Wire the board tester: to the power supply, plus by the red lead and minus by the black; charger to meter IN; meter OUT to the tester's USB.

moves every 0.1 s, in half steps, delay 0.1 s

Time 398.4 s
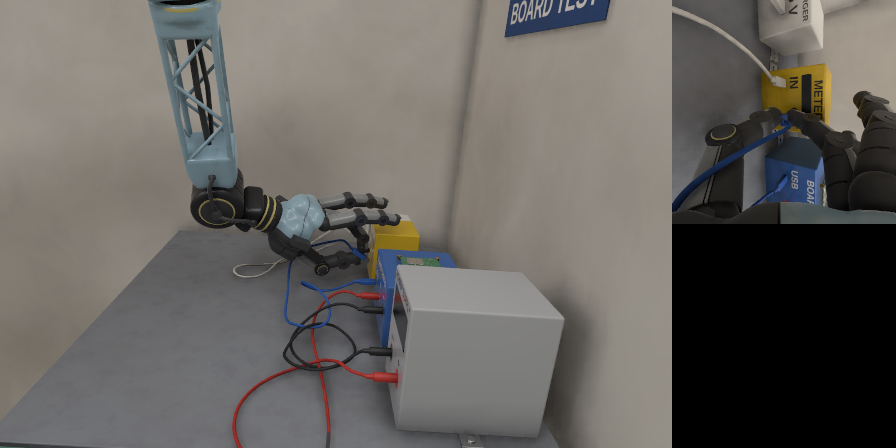C517 R515579473582542539548412494002t500486675i530595676m500511677r470595676e445449389

R503502499
R503502499
hold
R503500499
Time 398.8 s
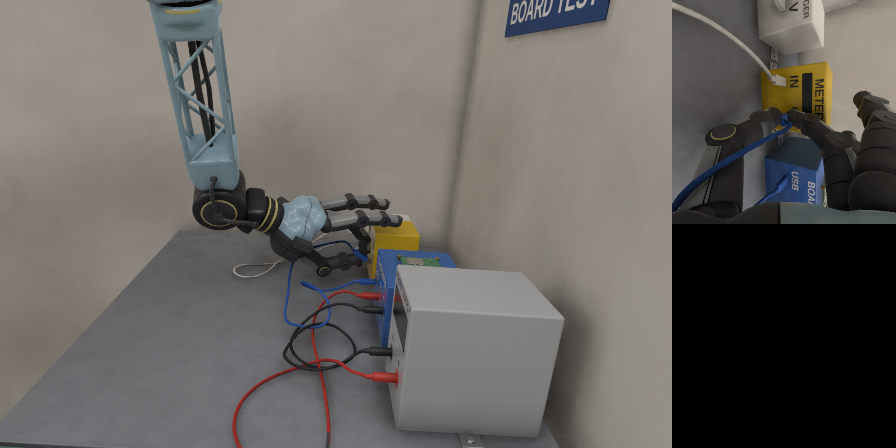C517 R516579472582542539548412494002t500486675i530595676m500511677r470595676e446450389

R504502500
hold
R500498500
hold
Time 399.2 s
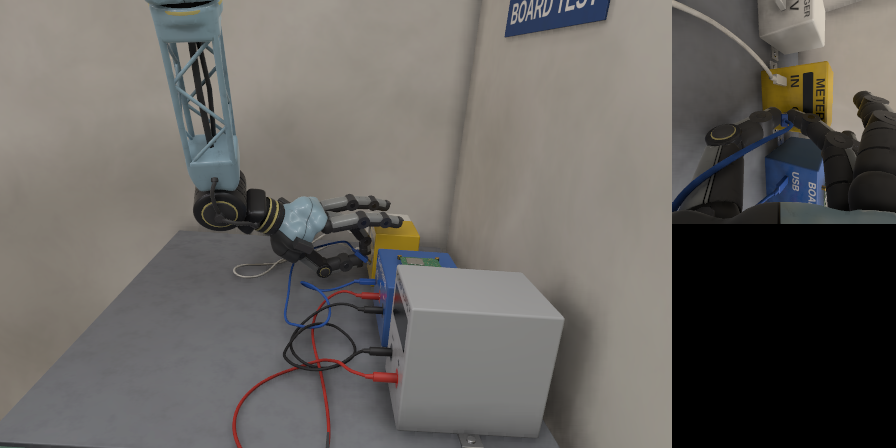C517 R516580472582542539548412494002t500486675i530595676m500511677r470595676e446450389

hold
hold
hold
hold
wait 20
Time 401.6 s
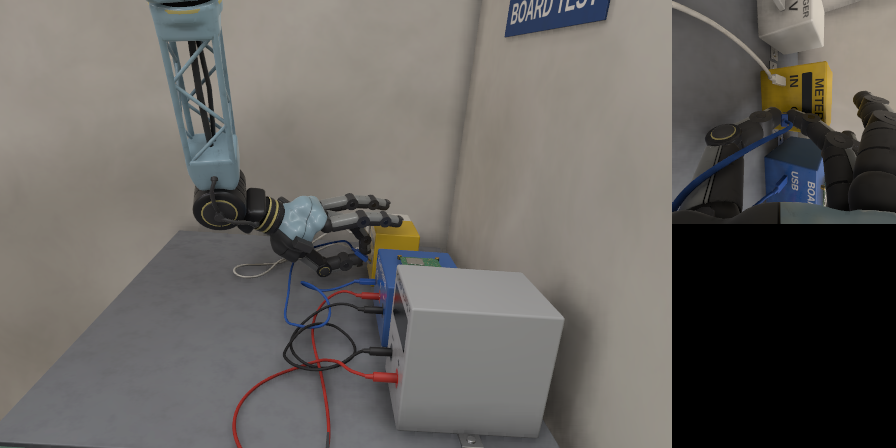C517 R516579472582542539548412494002t500486675i530595676m500511677r470595676e446450389

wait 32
R501500503
hold
R501500503
hold
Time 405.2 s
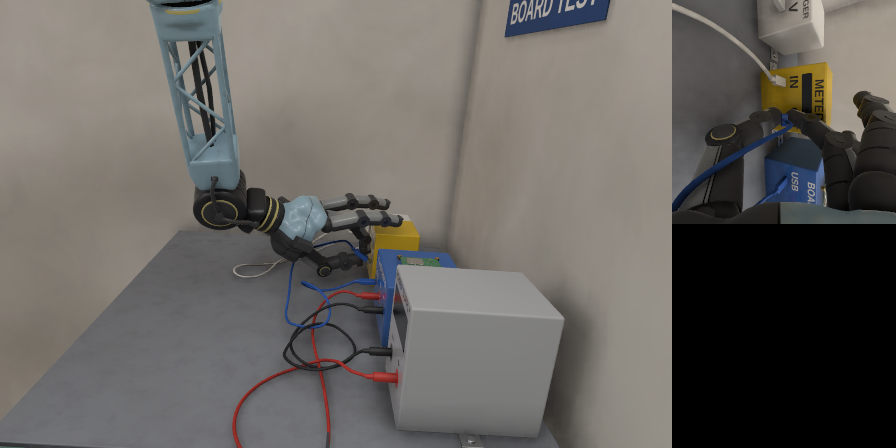C517 R516579473582542539548412494002t500486675i530595676m500511677r470595676e445450389

R502500501
R504500501
hold
hold
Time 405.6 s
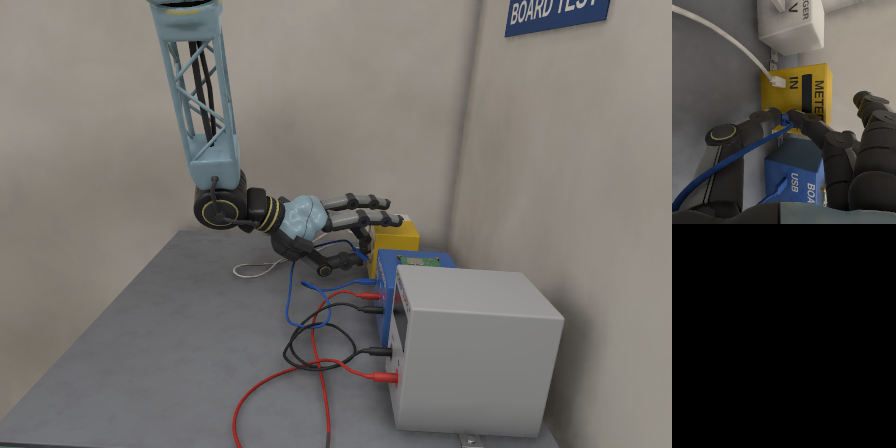C517 R516579473582542539548412494002t500486675i530595676m500511677r470595676e445450390

R504500500
hold
hold
hold
hold
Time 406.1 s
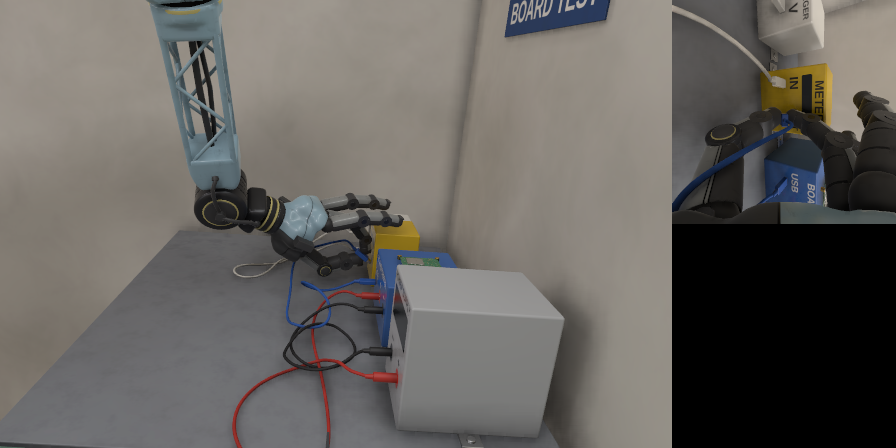C517 R516579473582542539548412494002t500486675i530595676m500511677r470595676e445450389

hold
hold
hold
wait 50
R505498498
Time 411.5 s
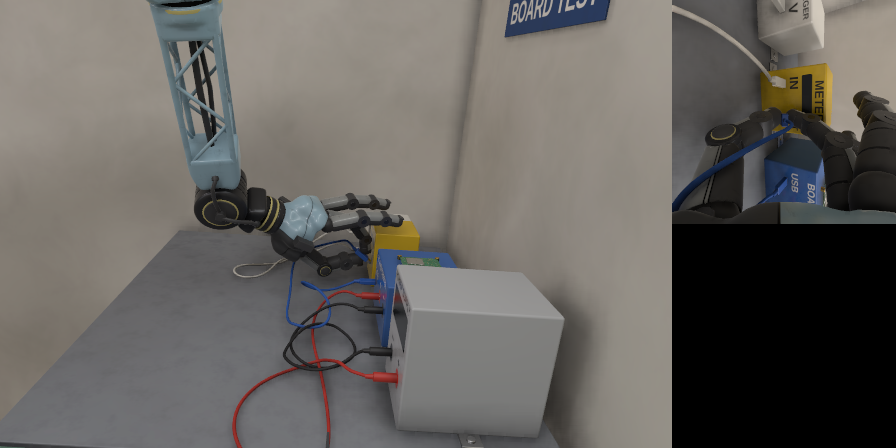C517 R516579473582542539548412494002t500486675i530595676m500511677r470595676e445450389

hold
hold
R504500500
hold
hold
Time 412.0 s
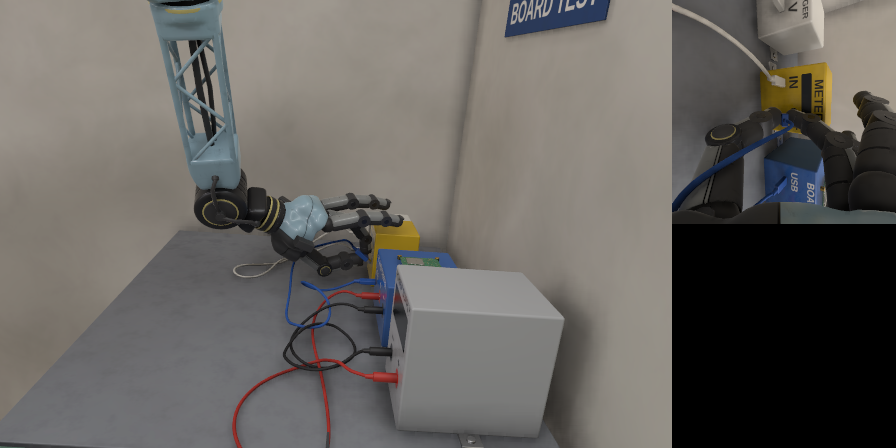C517 R516579473582542539548412494002t500486675i530595676m500511677r470595676e445450389

hold
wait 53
R505498498
hold
R504498500
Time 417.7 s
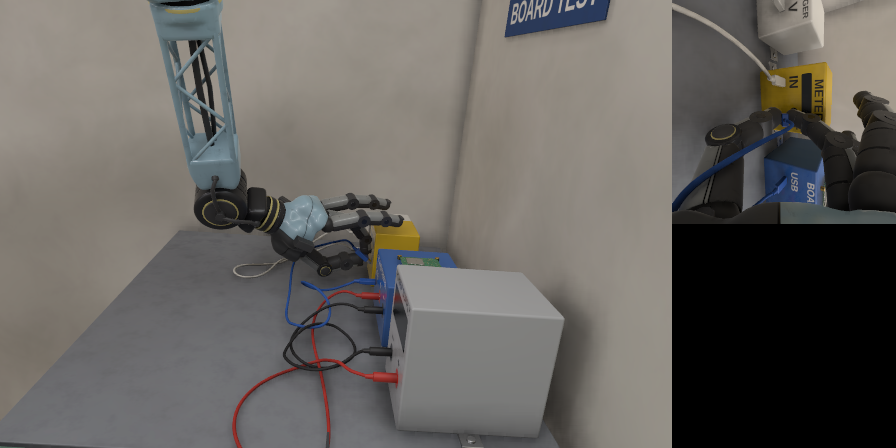C517 R516579472582542539548412494002t500486675i530595676m500512677r470595676e446450389

R504498501
hold
R504496500
hold
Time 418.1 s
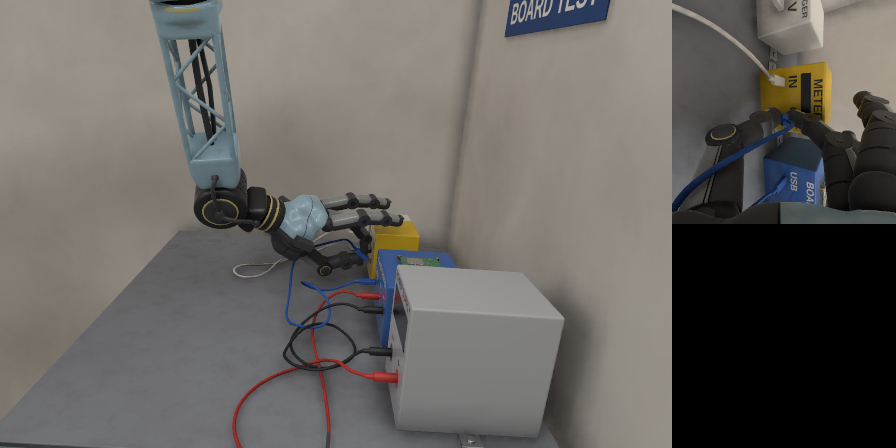C517 R516579473582542539548412494002t500486675i530595676m500512677r470595676e445449389

hold
R503500499
hold
hold
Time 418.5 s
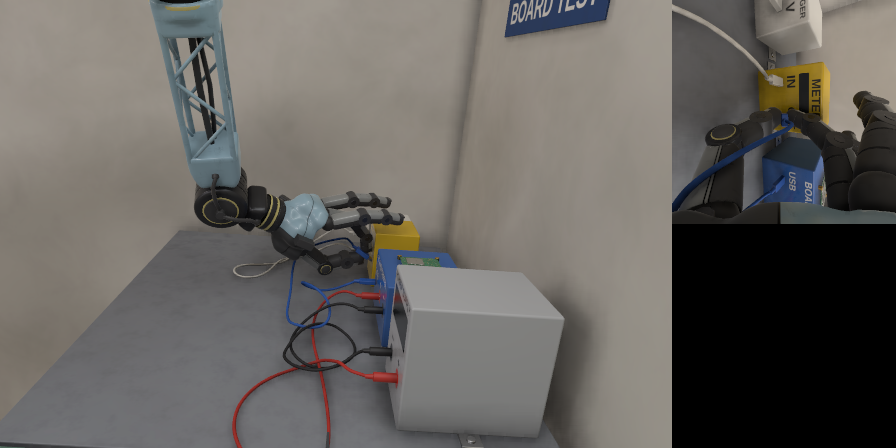C517 R516578472582542539548412494002t500486675i530595676m500512677r470595676e445449389

hold
R503502499
R503504499
hold
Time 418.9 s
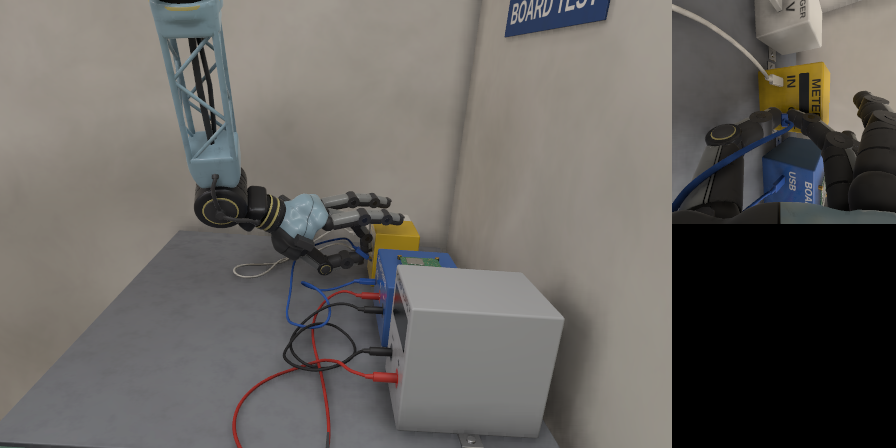C517 R516579472582542539548412494002t500486675i530595676m500512677r470595676e445449389

R504506500
R505506498
R503506497500502500500
R503508497
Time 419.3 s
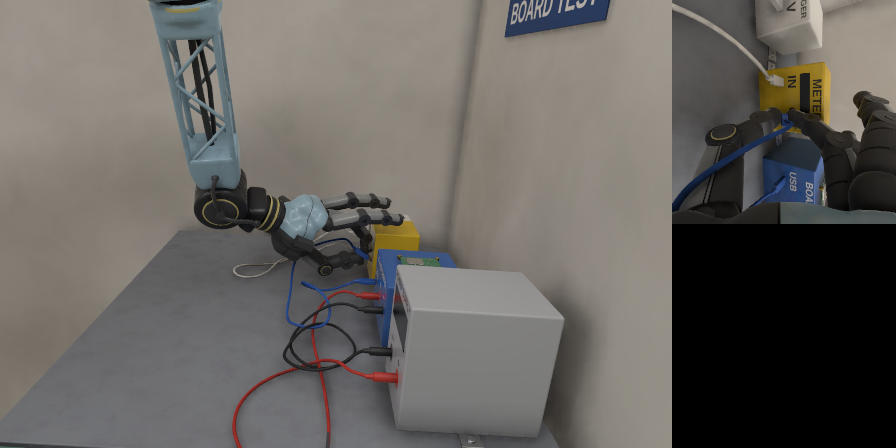C517 R516579472582542538547412494002t500486675i530595676m500512677r470595676e445450389

hold
R505506498
hold
hold
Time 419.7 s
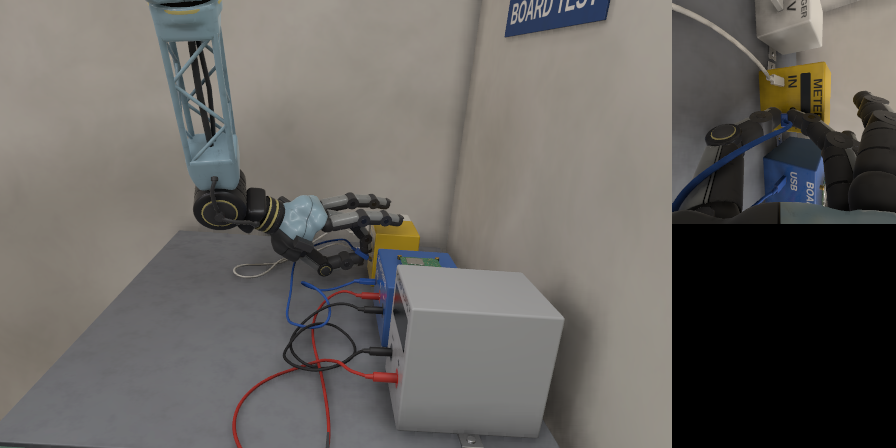C517 R516579473582542538547412494002t500486675i530595676m500512677r470595676e445450389

R505508498500498500500
R506512496500496500500
R506512496499494502500
R506514496499494502500
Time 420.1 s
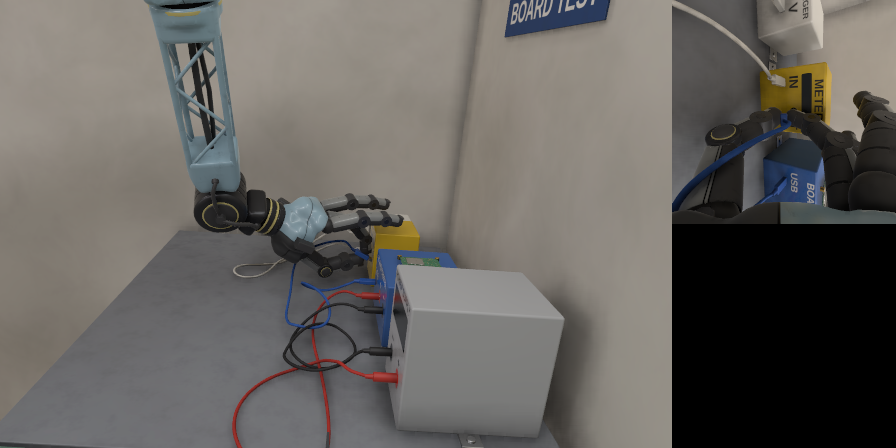C517 R516580473581541541547412495003t500486675i530595676m500512677r470595676e446450388

R506514496499496502500
R506516496499496502500
R506516496499494502500
R506516496
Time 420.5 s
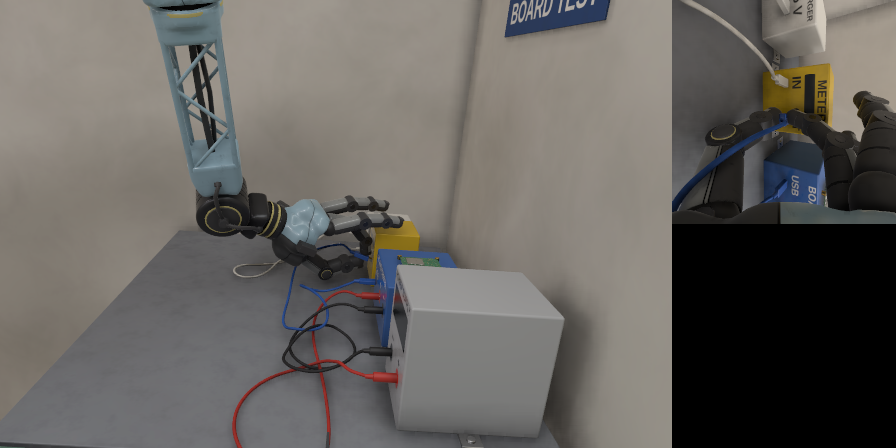C517 R516581472580541544547412498003t500486675i530595676m500512676r470595676e446451387

R506514496499498502500
hold
hold
R506512496500500500500
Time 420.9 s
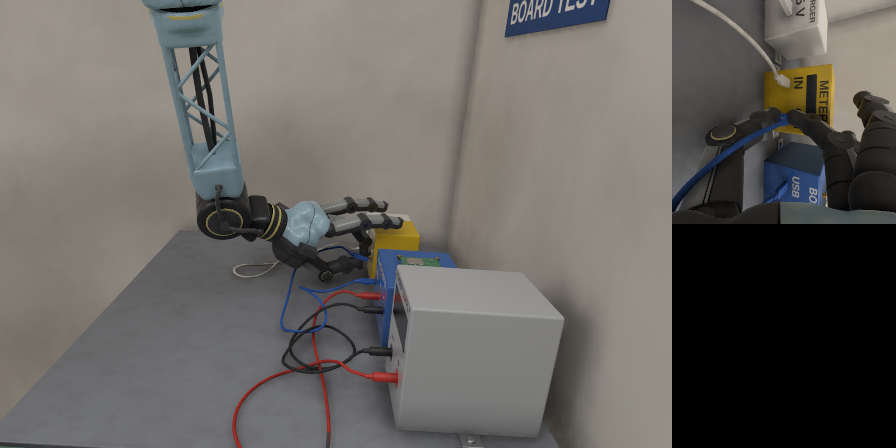C517 R516581472580541545546411498003t500486675i530595676m500513676r470595676e446452387

R506512496501500498500
R506510496501500498500
R509510495499500497500
R509510495500500496500
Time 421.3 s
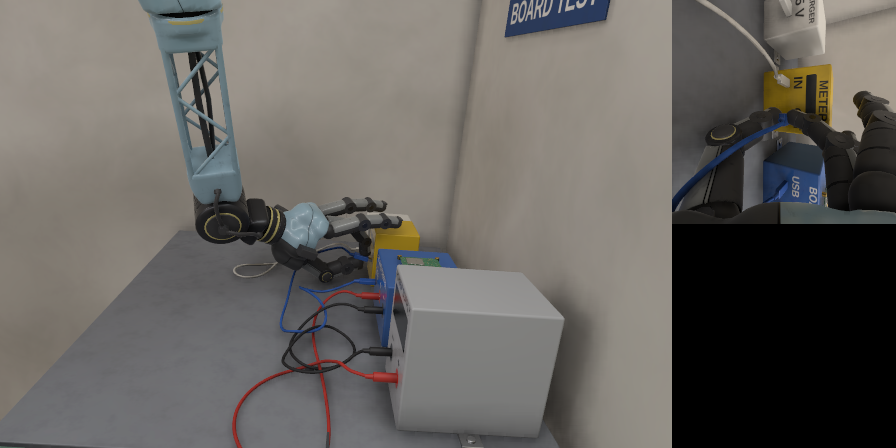C517 R516581472581538545543410498003t500486675i530595676m500512676r470595676e447453387

hold
R509510495500502500500
R509508495500502500500
hold
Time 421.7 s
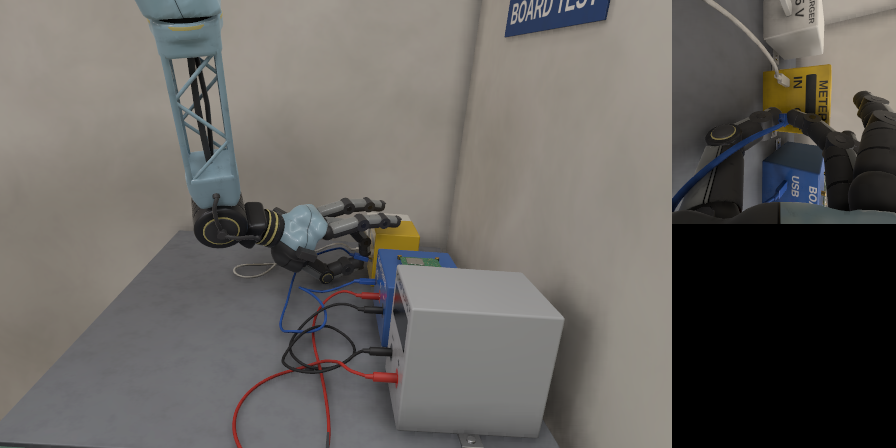C517 R516581472582536545541409498003t500486675i530595676m500512676r470595676e447454387

hold
hold
R508510497501500503500
R510510497503500503500
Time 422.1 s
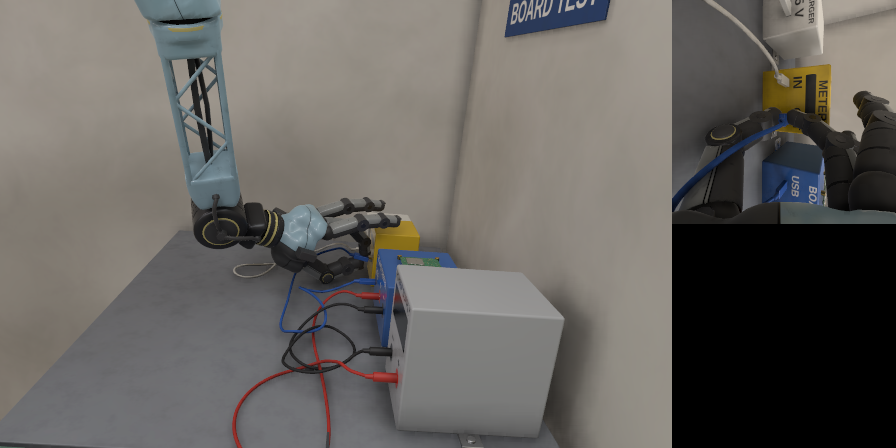C517 R516581472581536546541409498003t500486675i530595676m500512676r470595676e447454387

R510508497505502504500
R508510497505502504500
R508510497506500502500
R510510497506500502500
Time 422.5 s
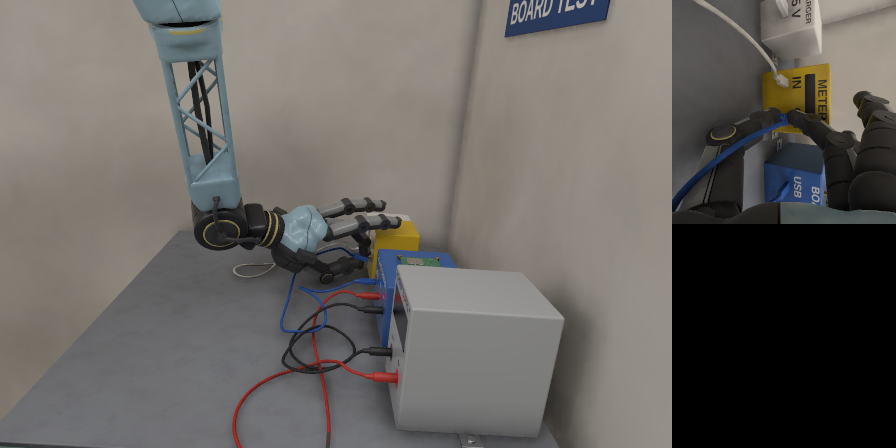C517 R516581472581534547542409494003t500486675i530595676m500512676r470595676e447456385

hold
hold
hold
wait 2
R510510497500500504500
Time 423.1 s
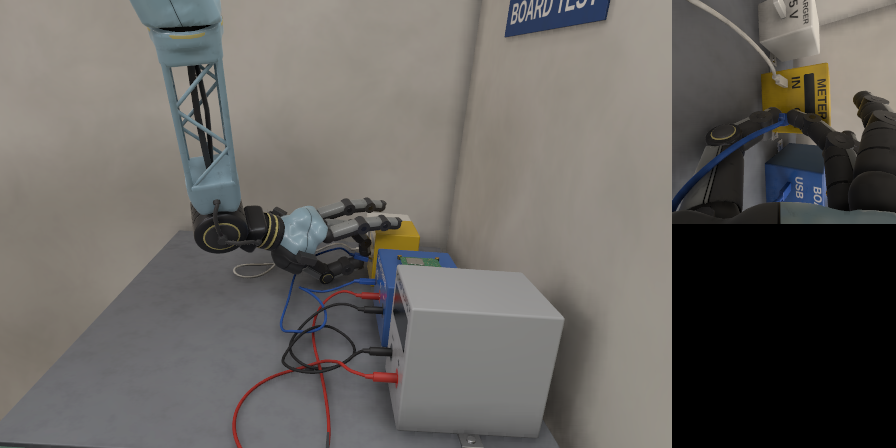C517 R516581472581534548542409493003t500486675i530595676m500512676r470595676e447456385

R510512497500500506500
R510514497500500506500
R510514497500498506500
R510516496500498506500
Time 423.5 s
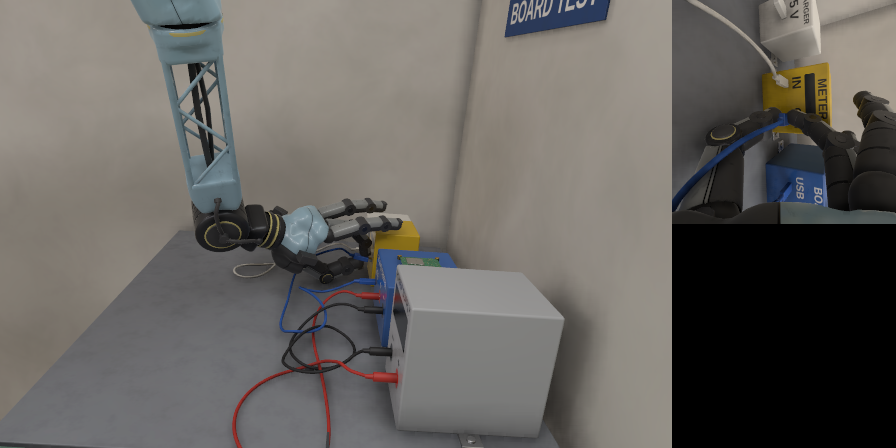C517 R516581472580535548544410493004t500486675i530595676m500513676r470595676e448456384

R508514497500498506500
R506514496500500506500
R506516496500500506500
hold
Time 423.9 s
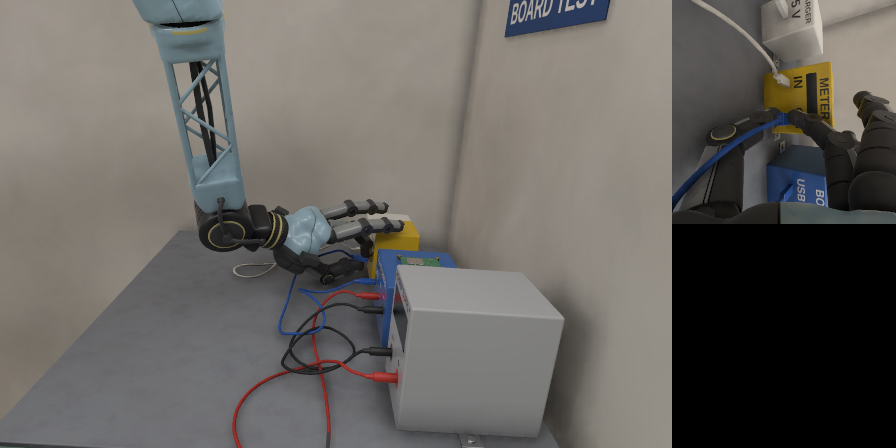C517 R517582472579537549546411493005t500486675i530595676m500514677r470595676e448455383

hold
hold
hold
hold
hold
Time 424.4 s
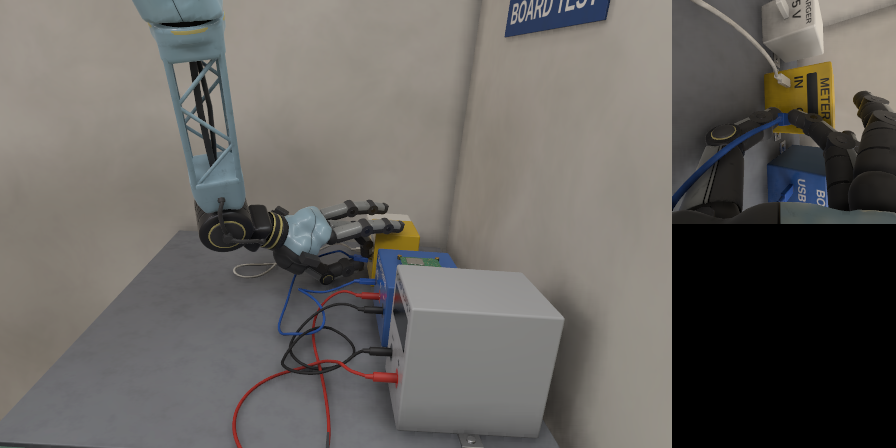C517 R517582472579537550546411493005t500486675i530595676m500514677r470595676e448455383

hold
hold
hold
hold
hold
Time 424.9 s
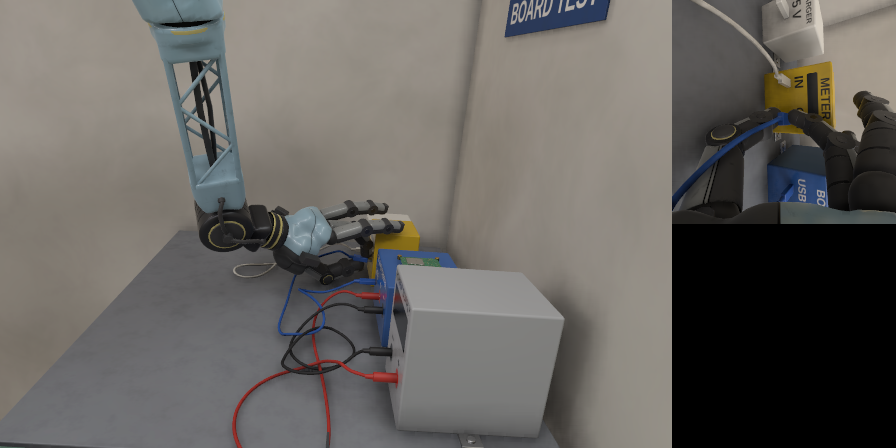C517 R517582472579537550546411493005t500486675i530595676m500514677r470595676e448455383

hold
hold
hold
hold
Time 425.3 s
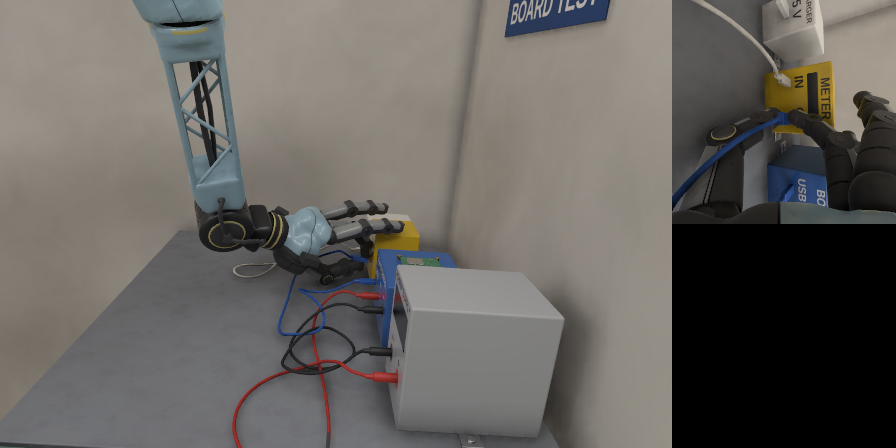C517 R517582472579537549546411493005t500486675i530595676m500514677r470595676e448455383

hold
R505512498
R503512499
R501512498
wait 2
R501512498
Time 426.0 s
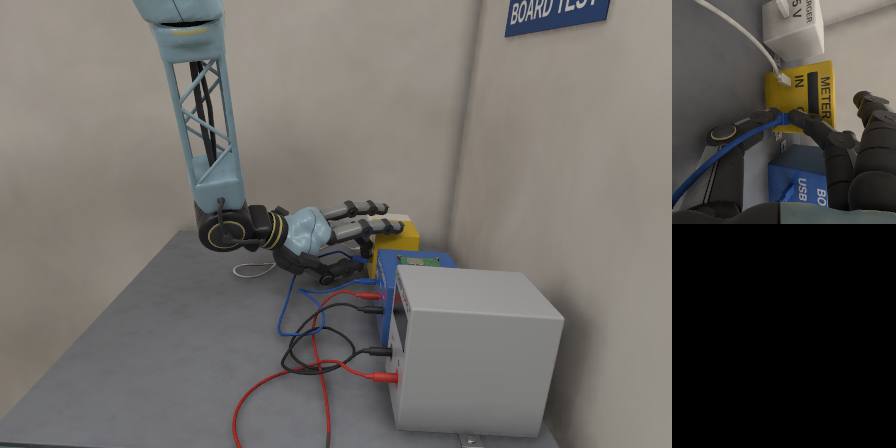C517 R516582472579537549546412493005t500486675i530595676m500514677r470595676e448455383

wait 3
R499512497
hold
R498510499
Rt500511495i500499501m500479491r500499500
Rt500512494m500477489
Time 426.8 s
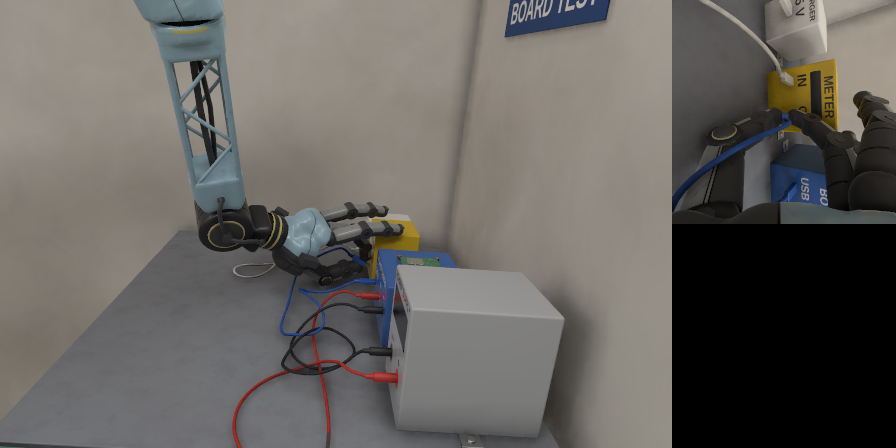C517 R516583472578539549548412494003t500487675i530595676m500513677r470595676e448455383

hold
hold
R494494498498498499500t500510495m500480491
R488484497496496499500t500509496m500482492
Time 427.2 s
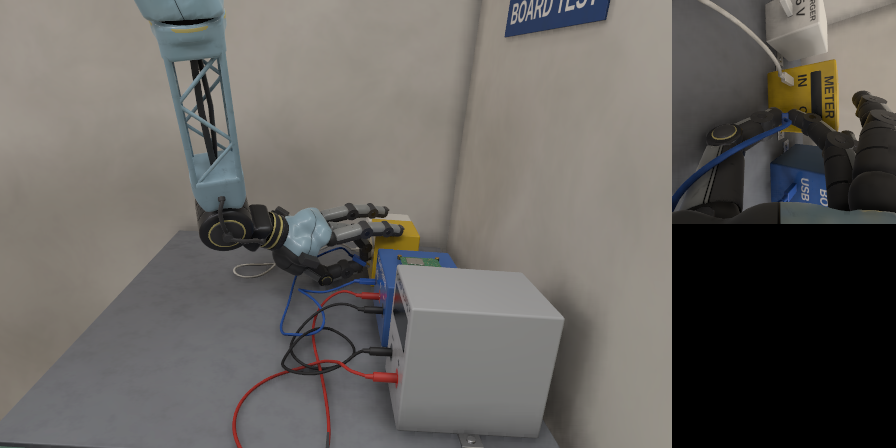C517 R516583472577540549548413495003t500487675i530594677m500513677r470594676e448454383

R486474497494496500500t500508497m500484494
R487472495492494499500t500507497m500485494
R487476495489490500500m500486494
R488480493485488500500t500507497
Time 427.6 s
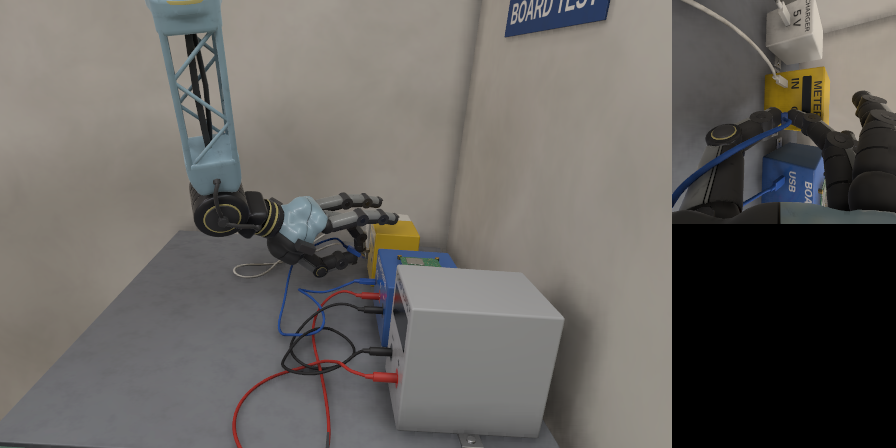C517 R513577471575542551548412503003t500486675i530594677m500513678r470594676e447445383

R487482490483486500500m500487495e492456499
R486484492480484501500t500506498e492460499
R487490490478482502500m500488495e488456504
R487494489476480501500
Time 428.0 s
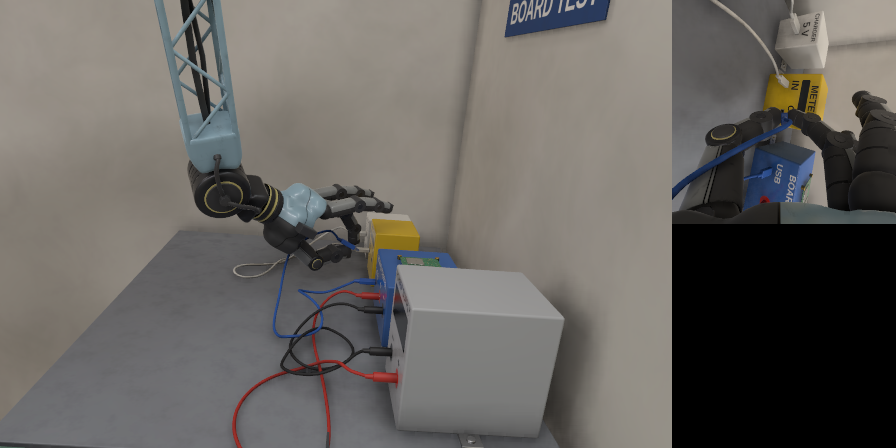C517 R509574469569550553547414521004t500486675i530594677m500513678r470594676e444436383

R487496489474478500500
R487498489472478500500
R485500488471478502500
R487498489471478502500
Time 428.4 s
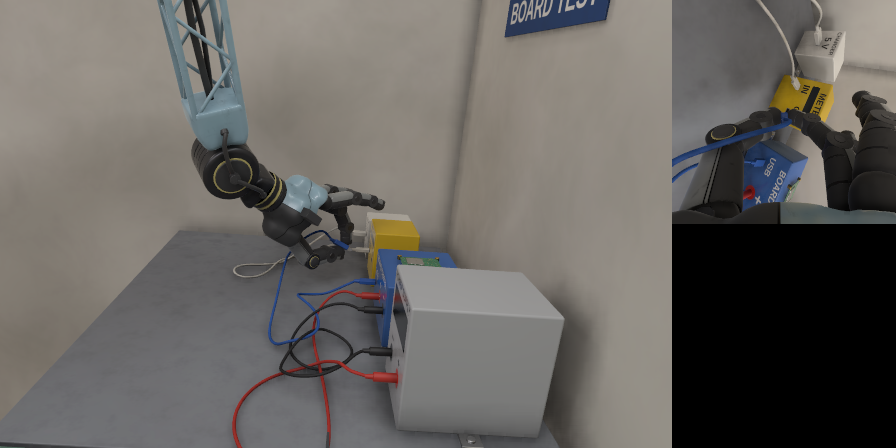C517 R506574466559561552541421545004t500486675i530594677m500513678r470594676e441427387

R485494488471476502500
R486494486471476502500
R488494487473478502500
R487494489474480500500
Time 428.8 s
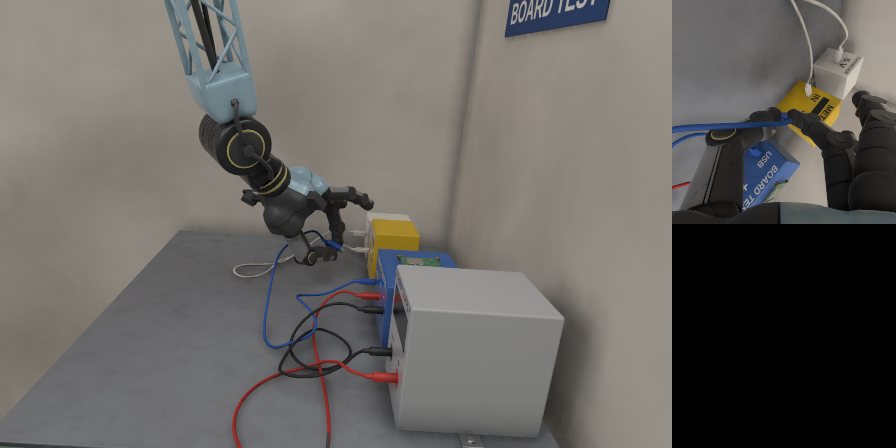C517 R503573464550572548532433567004t500486675i530594677m500513678r470594676e436419391

R488494487474480500500
R487494490474480500500
R489496489474480500500
R488498491476480501500
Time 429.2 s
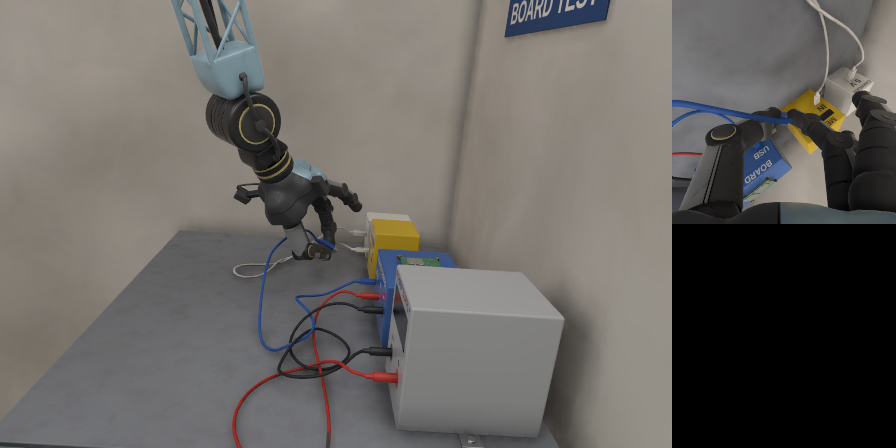C517 R500573461542581541520448583004t500486675i530594677m500513678r470594676e432413396

R490502487476482501500
R492504488476482501500
R493508491478482502500
R493512491478482500500
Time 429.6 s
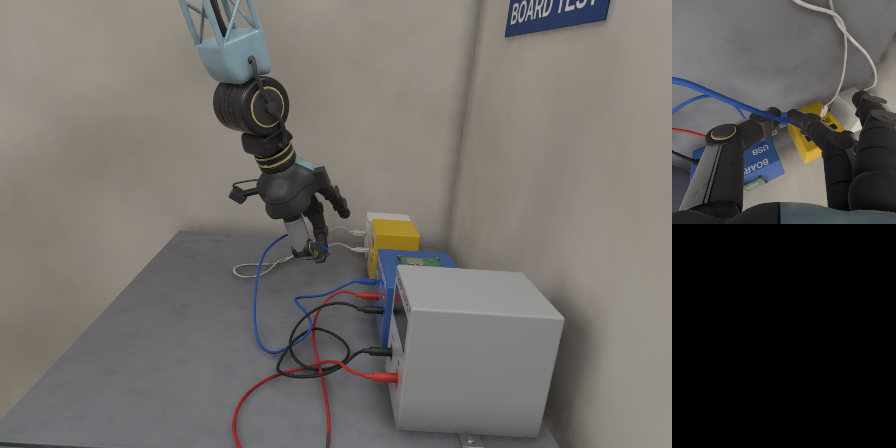C517 R498574458536588532508463593004t500486675i530594677m500513678r470594676e429412401

R494514487478484500500
R495516491478484500500
R497518492480484501500
R497518492483486500500
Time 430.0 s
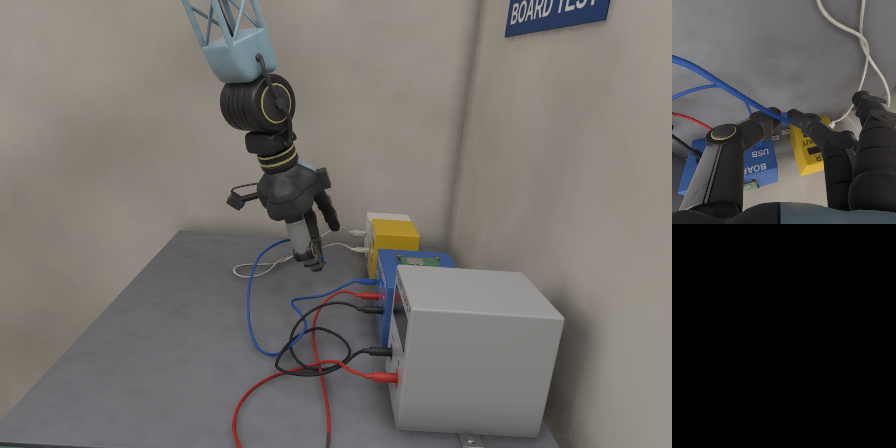C517 R497577456532592523496477597004t500486675i530594677m500513678r470594676e427413407

R497518490483488500500
R498518495485488500500
R498516495487488501500
R499514491489492500500
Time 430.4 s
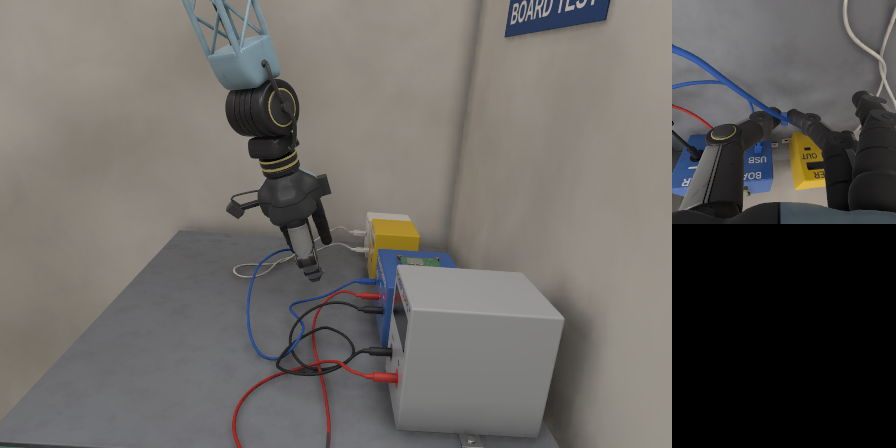C517 R496581454530594516488487598004t500486675i530594677m500513678r470594676e426416410

R500506496494496500500
hold
hold
hold
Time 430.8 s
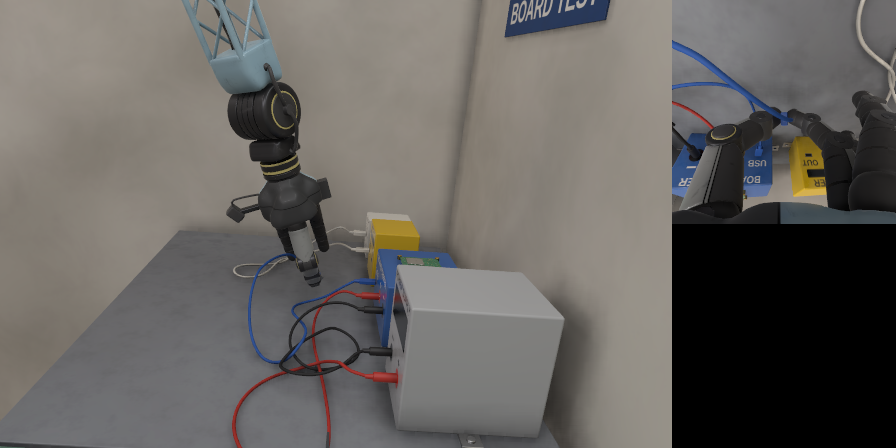C517 R496582453529595513485491598004t500486675i530594677m500513678r470594676e425417412

R499502502t500505498m500489496
R502506501m500490496
R504510500m500491496
R504510500t500504499m500491497
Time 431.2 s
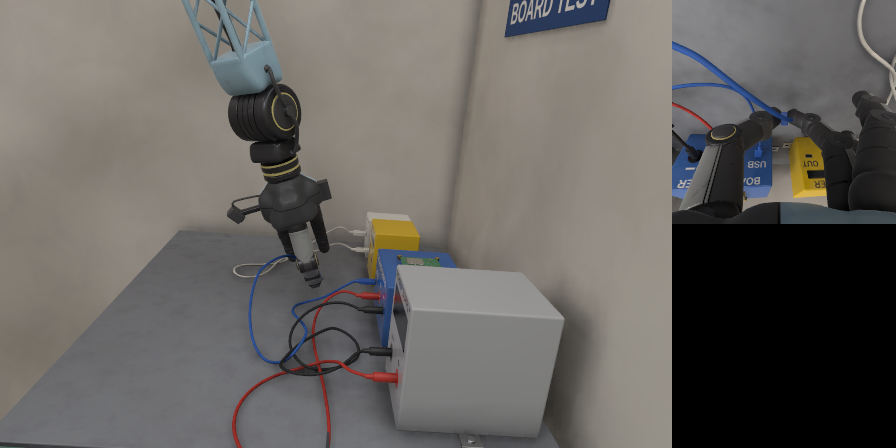C517 R497583453529595513485491598004t500486675i530594677m500513678r470594676e426418413

R504510500i500501499m500492497r500501500
R504510500i500502499r500502499
R504510501i500503498r500503499
R502506501
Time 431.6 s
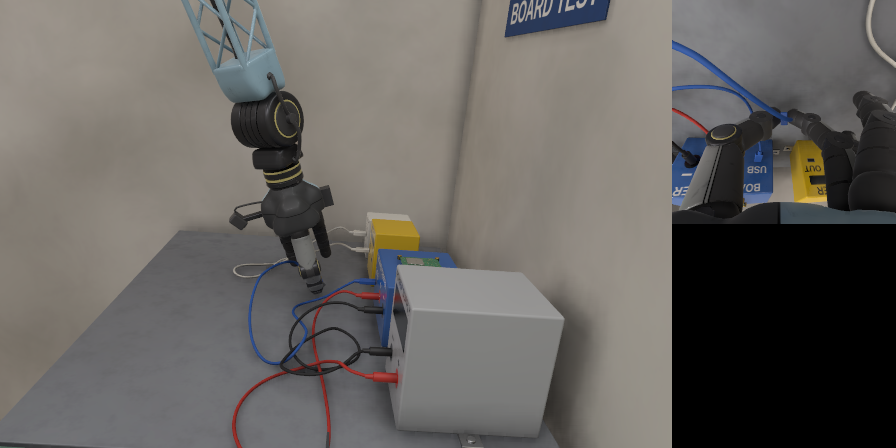C517 R498586454529595513485491598004t500485676i530596676m500513678r470596675e427421413

R500504500
R500504500i500502499r500502499
R500504500
R500504500i500502499
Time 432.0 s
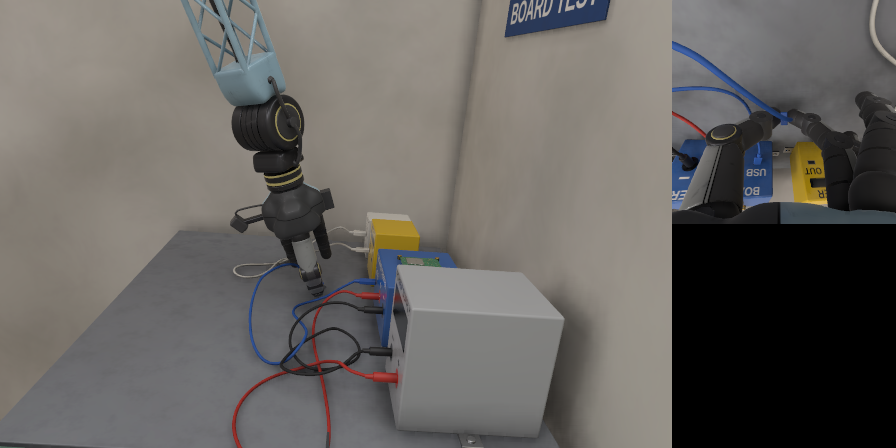C517 R498587454529595513485491598004t500485676i530598674m500513678r470598674e427421413

R498504499
R498504499
R500504500
R500500500
hold
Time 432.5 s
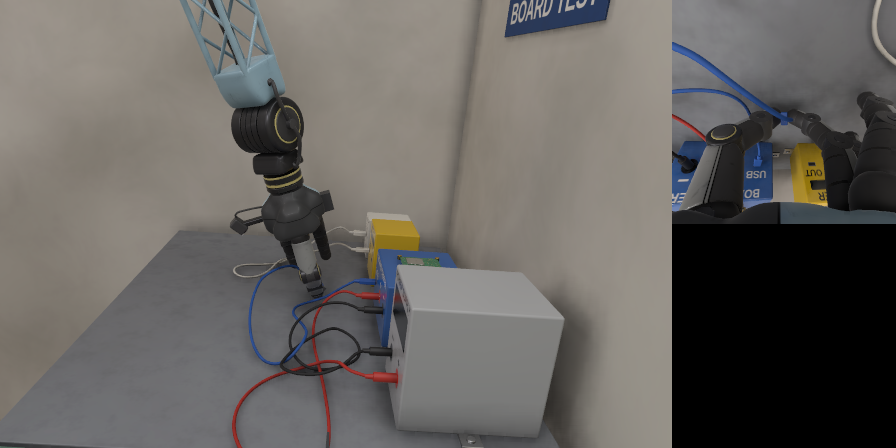C517 R498587454530595513485491598004t500486676i530599674m500513678r470599674e427422413

hold
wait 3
Rt500503499m500495498
Rt500501500m500498500
Rt500499500m500501500
